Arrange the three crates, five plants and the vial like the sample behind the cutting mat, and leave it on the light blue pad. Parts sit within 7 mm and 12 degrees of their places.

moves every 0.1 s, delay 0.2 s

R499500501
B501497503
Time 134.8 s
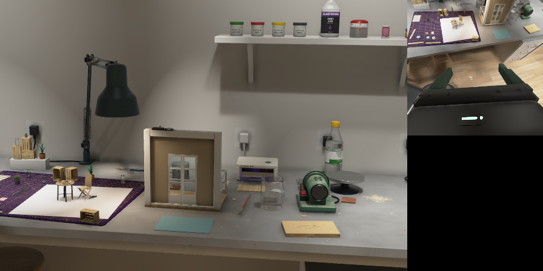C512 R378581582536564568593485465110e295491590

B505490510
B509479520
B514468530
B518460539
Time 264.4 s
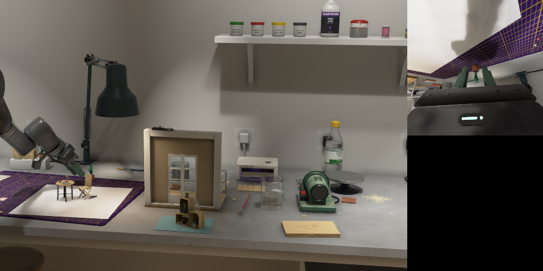C512 R398649767544577546428500569032e354557664

hold
R501500499
hold
hold
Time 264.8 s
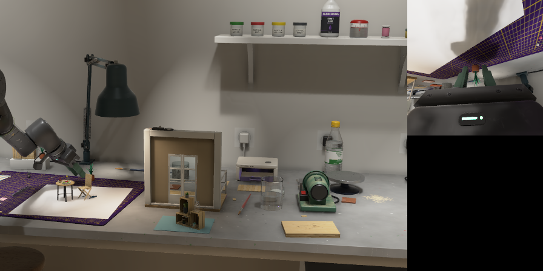C512 R398650768544577547428500569032e354557665

hold
R502501502
R506503505
R510506509
R511507511
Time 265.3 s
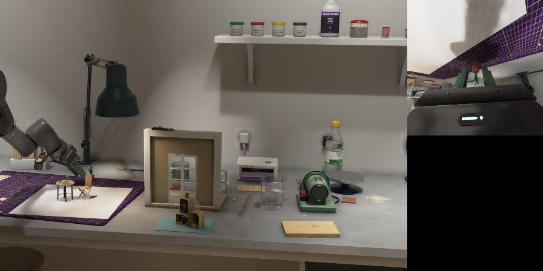C512 R399651768544577547428500569032e354558665

R511508511
R510507509
R508504506
R504501503
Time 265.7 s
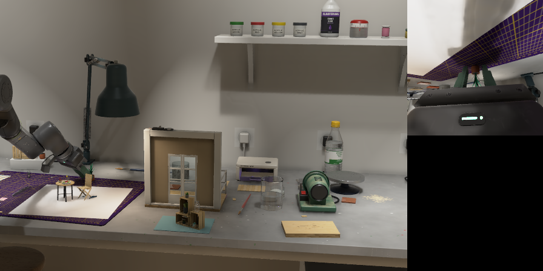C512 R404654773544577546428500569032e357562670

R501500501
hold
hold
R500499499500501500497
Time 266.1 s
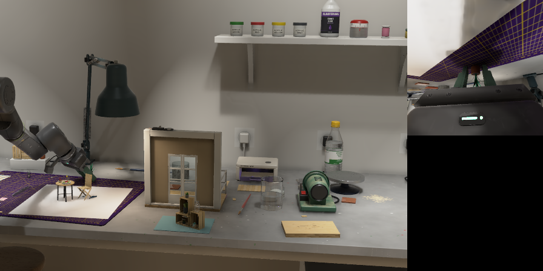C512 R405655775544577547428500569032e358564672

R500499499500501500496
R500499499500500500500
hold
R500499499500500500497
hold
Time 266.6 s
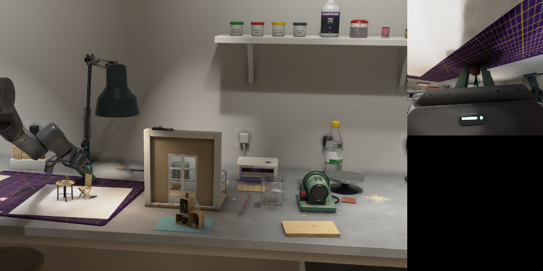C512 R406655775545577546428500569028e358564672

R499499500500500500497
hold
R500499499500500500497
hold
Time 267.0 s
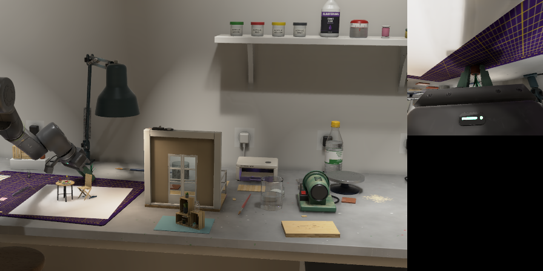C512 R405655775545577546428500569022e358564672

hold
hold
R499496499
R499491498
R499485495
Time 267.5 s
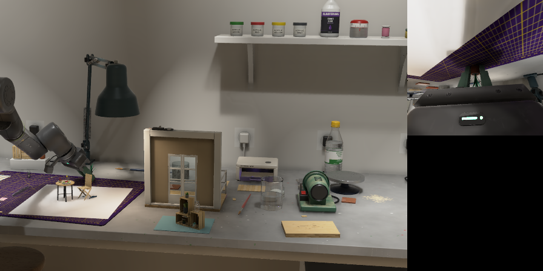C512 R405655775545577546428500569021e358564672

R501480491501501500500
R507478483501502500500
R513479474500504500500
R520481466500506500500
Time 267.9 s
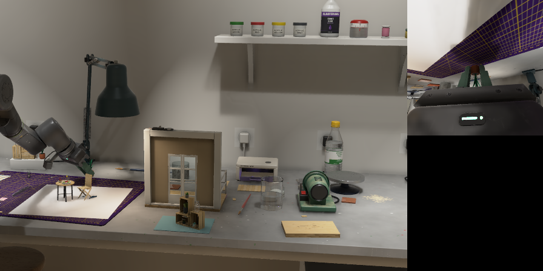C512 R405650773545576546428500570021e357561669

R525484460500507500500
R528486457500507500500
R528487457499507500500
R527490456499508500500
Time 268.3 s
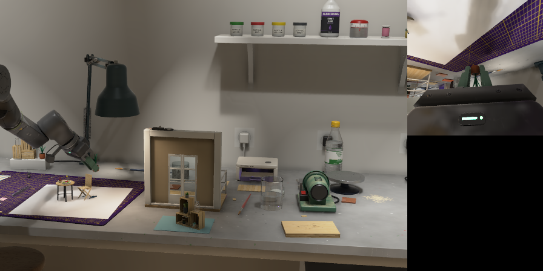C512 R413642759548576543434500575021e359553658

R526492455500508500500
R526495454500508500500
R526499454500508499500
R524503454500507499500
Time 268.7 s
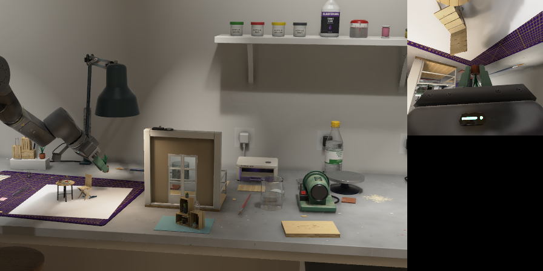C512 R424638742552577537442500581021e362546647

R523505453500507500500
R523507453500508500500
R524509454500508499500
R525509455500507499500
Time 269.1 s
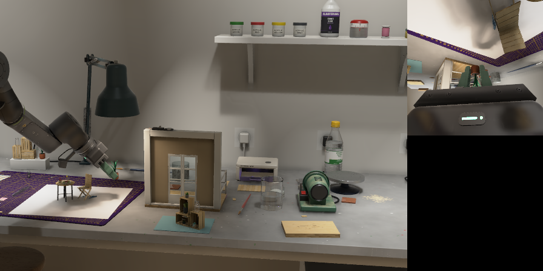C512 R436639720557576531452500588021e365542637

R526508455500507499500
R528506456500507500500
R530505459500507500500
R532502462500508500500
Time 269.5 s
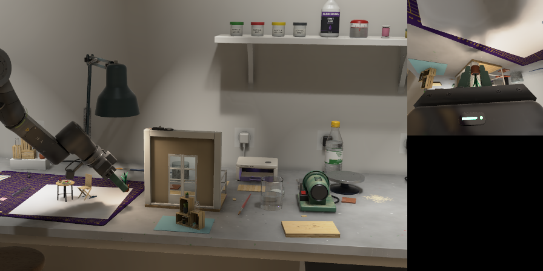C512 R447643700560576525462500593021e368540630

R532501465499508500500
R531501471499507500500
R529502477500506500500
R525504484500505500500
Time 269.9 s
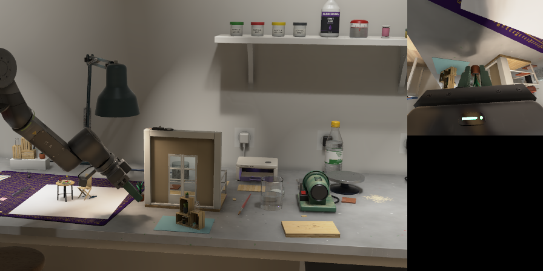C512 R461644683562576518473500596021e374540626

R521507490500503500500
R518510496
R515511498
R512510499
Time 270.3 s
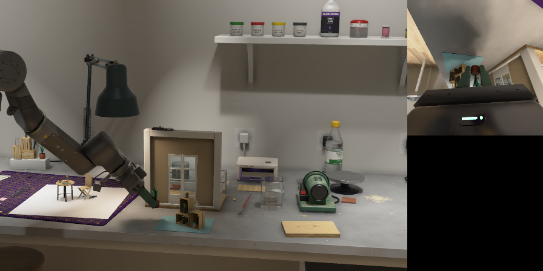C512 R472647676563577513479500598021e380542627

R510508499
R508507499
R506505500
R503502500
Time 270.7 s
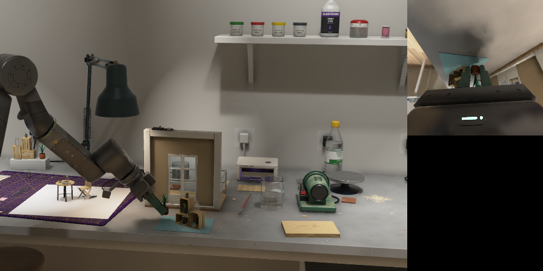C512 R478652675563577513480500598021e386545630

R501501499
R500500499
hold
hold
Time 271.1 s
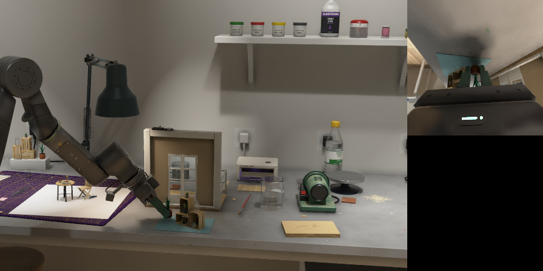C512 R480653675563576513480500598021e388546630

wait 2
R501500499
R503501499
R505502498
R505503498
R503502499
